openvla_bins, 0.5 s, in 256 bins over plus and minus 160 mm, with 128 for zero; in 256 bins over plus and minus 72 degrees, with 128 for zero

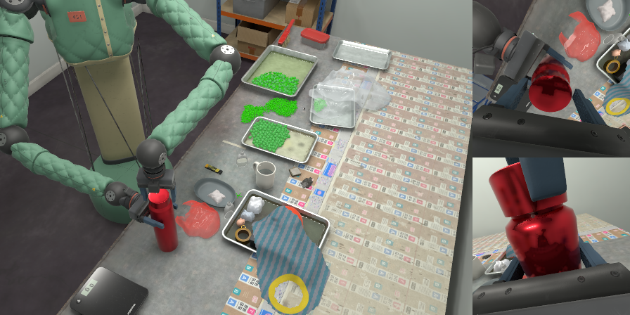R -237 200 1441, 91 34 -26, -42 65 -63, 81. L -254 132 1383, -2 69 72, 100 6 -3, 84. Camera 1376, 1 -69 -72

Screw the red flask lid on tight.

128 128 128 128 128 128 163 128 129 128 129 72 70 195
